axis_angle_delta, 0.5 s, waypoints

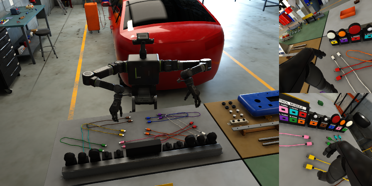R 511 -188 132, 5 12 -99, 91 -42 0, 50, tips 15 15 124, 23 79 125, 6 79 125, -10 40 66, -22 39 60. L 439 369 216, 9 -11 -99, -77 -64 0, 96, tips 15 12 123, 24 -105 124, 6 -106 125, -10 -40 66, -21 -39 60. Base. Camera 1782 31 1191, -84 -4 -55, -2 100 -3

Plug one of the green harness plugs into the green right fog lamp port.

right position: 0.2 -0.1 -0.1; rotation: -0.11 0.94 0.34 0.1; gripper: 5.0; thumb: 0.0 0.0 0.0; index: 0.0 0.0 0.0; middle: 0.0 0.0 0.0; ring: 0.0 0.0 0.0; little: 0.1 0.0 0.0
left position: 0.2 -0.1 -0.1; rotation: -0.85 0.33 -0.40 0.3; thumb: 0.0 0.0 0.0; index: 0.0 0.0 0.0; ring: 0.0 0.0 0.0; little: 0.0 0.0 0.0
base: 7.3 -12.6 6.1
